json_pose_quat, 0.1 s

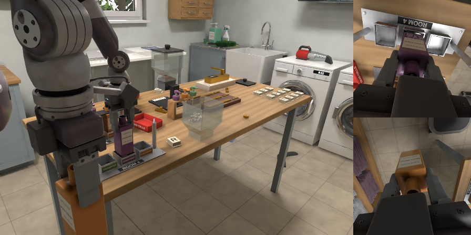R 167 -397 272, 0 0 -100, -9 100 0, 50. L 456 -23 144, 1 -1 -100, -100 0 -1, 50. Base. Camera 68 -714 521, 62 67 -40, 75 -67 3
{"right": {"position": [0.167, -0.397, 0.272], "rotation": [0.003, -0.047, 0.999, 0.002], "gripper": 0.050}, "left": {"position": [0.456, -0.023, 0.144], "rotation": [0.000, -0.708, 0.706, -0.004], "gripper": 0.050}, "base": [0.000, 0.000, 0.000]}

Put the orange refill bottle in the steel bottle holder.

{"right": {"position": [0.167, -0.397, 0.273], "gripper": 0.044}, "left": {"position": [0.455, -0.023, 0.138], "gripper": 0.044}}
